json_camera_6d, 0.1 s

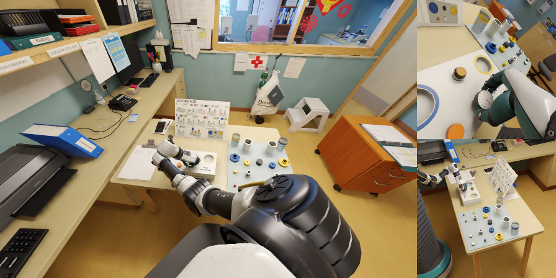R -106 149 845, 0 70 71, 96 -18 19, 37, tips 14 20 124, 24 72 126, 6 72 125, -10 43 56, -22 41 51. Base. Head -43 45. Camera 1561, 0 -70 -71
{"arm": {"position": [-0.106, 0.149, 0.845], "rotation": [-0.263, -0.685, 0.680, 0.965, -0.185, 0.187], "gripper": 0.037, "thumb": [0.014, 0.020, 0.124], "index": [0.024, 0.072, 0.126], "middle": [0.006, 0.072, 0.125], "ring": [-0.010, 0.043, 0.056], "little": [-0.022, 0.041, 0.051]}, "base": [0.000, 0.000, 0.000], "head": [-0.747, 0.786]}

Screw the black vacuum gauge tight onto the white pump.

{"arm": {"position": [-0.106, 0.149, 0.845], "rotation": [-0.318, -0.672, 0.669, 0.948, -0.223, 0.226], "gripper": 0.041, "thumb": [0.014, 0.017, 0.124], "index": [0.024, 0.075, 0.126], "middle": [0.006, 0.075, 0.125], "ring": [-0.010, 0.044, 0.055], "little": [-0.021, 0.041, 0.051]}, "base": [0.000, 0.000, 0.000], "head": [-0.747, 0.786]}
